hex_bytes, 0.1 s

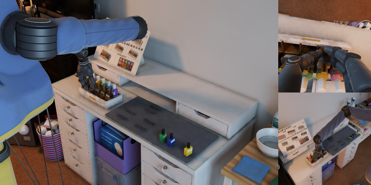R -324 1050 1828, 6 99 15, -78 -5 62, 4, tips 0 -15 177, 15 7 176, -15 16 179. Base. Camera 1136, -1 51 86, 100 1 0

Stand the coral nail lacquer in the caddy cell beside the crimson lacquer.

800800800800800800EBD8007E8801800828806800813801800800800
